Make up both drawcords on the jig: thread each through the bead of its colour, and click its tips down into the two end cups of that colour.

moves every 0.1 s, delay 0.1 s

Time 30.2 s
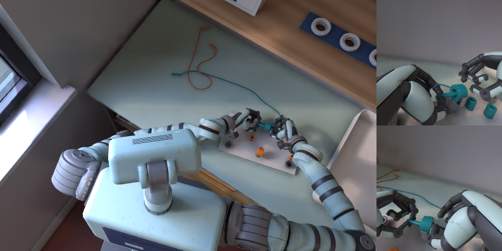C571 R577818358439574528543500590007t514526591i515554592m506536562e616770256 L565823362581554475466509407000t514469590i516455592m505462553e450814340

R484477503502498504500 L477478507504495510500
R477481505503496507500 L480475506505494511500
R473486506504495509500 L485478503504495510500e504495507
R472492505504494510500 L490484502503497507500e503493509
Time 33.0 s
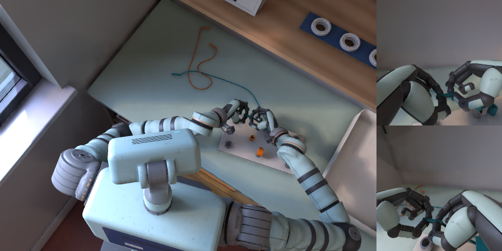C571 R556812365422555529535500594000t515531590i516546591m506537560e613782263 L554812366570570488473511404000t515470590i516455592m505462553e447811346

Ri501494497 Lt500501500i500498500
Rm500500497 Lt500502500i500498500
Lt500502500i500497500
Lt500505500i499494500m500500501
Rm500500498 Lt500506500i499494500m500501505
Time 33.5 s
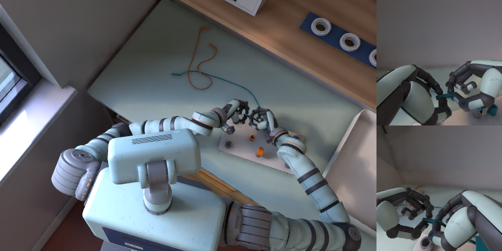C571 R556812365422555529535500594000t515531590i516545592m506537556e613782263 L554812366570570488473511404002t515472590i516452592m505462553e447811346

Lt500503500m500500505
Lt499499500i499498500m500500505
Rm500501499 Lm500500505
L495497501t500499500e496497505
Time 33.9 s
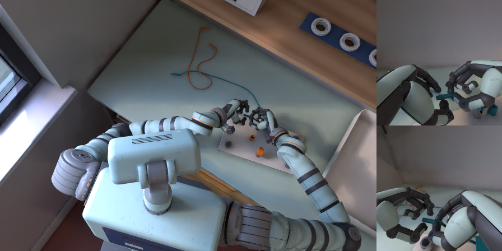C571 R556812365422555529535500594000t515530590i516545592m506537554e613782263 L554812366570570488473511404009t515476590i515447592m505463558e447811346

R498498500 L491496502e492496509
R497497501502498498500 L483494503499501499500e485498508
R496496503504495496500 L476493503498502499500e478500507
R493495505508490493500 L467496499496505498500
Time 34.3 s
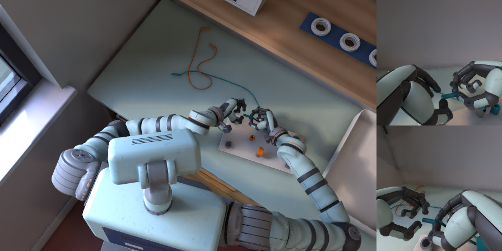C571 R556811365422555529534498594000t515530590i516545592m506538553e613782263 L550811367571570487473510404008t515475590i515446592m505463562e443810348

R491493507511486490500 L462500494494507497500
R490492509512485488500 L463503491493508496500
R491492510513484488500e508471528 L467504489493508496500
R493493510513484488500e502489521 L477503491495506497500
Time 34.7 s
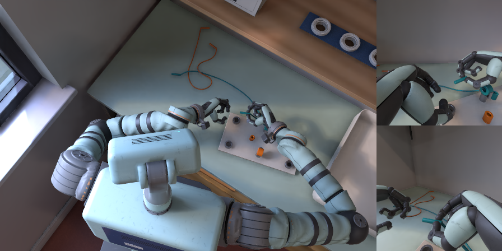C571 R553810368425562523514481597000t515530590i516545592m506538553e616774271 L535811365572565476464504407008t515475590i515446592m505463562e426811349

R495493509513485487500e494517510 L486502494497504499500
R498493507514483487500e489534504 L492501496498502499500
R504495505515482487500e488534503
R509496503516482487500 L499498499500501500500
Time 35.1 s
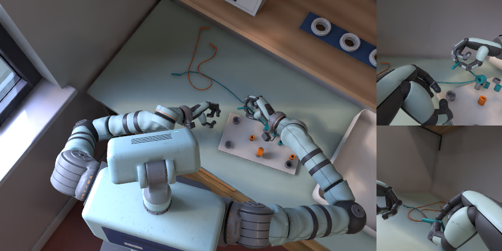C571 R551808372432571519485462591000t515530590i516545592m506538553e615777277 L528812362572561468459500409008t515475590i515446592m505463562e417811348

R513496501515482487500
R514497500515482486500
R514498500515482486500
R514498500514483487500
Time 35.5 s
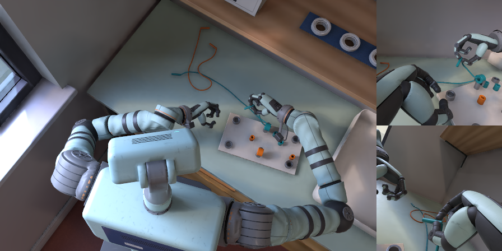C571 R557807373442579519453448572000t515530590i516545592m506538553e611786279 L528812362572562467458500409008t515475590i515446592m505463562e417811349

R514498500513484487500
R514498498514484487500
R514498495514483487500
R514498492514482486500
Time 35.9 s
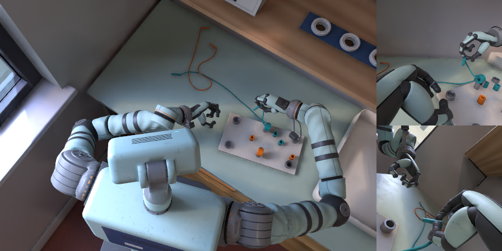C571 R564807374452585524428447545000t515530590i516545592m506538553e609787283 L528812362572562467458500409008t515475590i515446592m505463562e417811349

R514498489514482486500
R514498488515482486500
R514499487515482486500
R514499486514482486500
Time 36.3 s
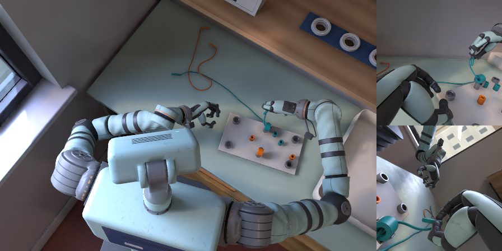C571 R572807370463587532410457511000t515530590i516545592m506538553e610786284 L528812362572562467458500409008t515475590i515446592m505463562e417811349

R513500485514482486500
R510503482513483487500
R508506478513484488500
R505508478511486489500
